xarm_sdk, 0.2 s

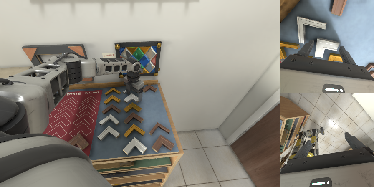R 273 -374 360, 0 0 -100, 0 -100 0, 110. L 513 377 39, -1 0 -100, -11 -99 0, 85. Base. Head 35 43. Camera 108 48 544, 60 42 -68, 57 -82 0
right.set_servo_cartesian([272.7, -374.4, 360.0, -180.0, 0.0, 0.0])
right.set_gripper_position(850)
left.set_servo_cartesian([513.4, 376.8, 39.5, 180.0, 0.4, -6.2])
left.set_gripper_position(654)
base.move(0.0, 0.0, 0.0)
head.move(35.0, 42.9)

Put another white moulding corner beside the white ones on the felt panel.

right.set_servo_cartesian([272.6, -374.5, 359.9, -179.9, 0.0, 0.0])
left.set_servo_cartesian([513.1, 377.1, 31.4, 179.9, -0.3, -6.2])
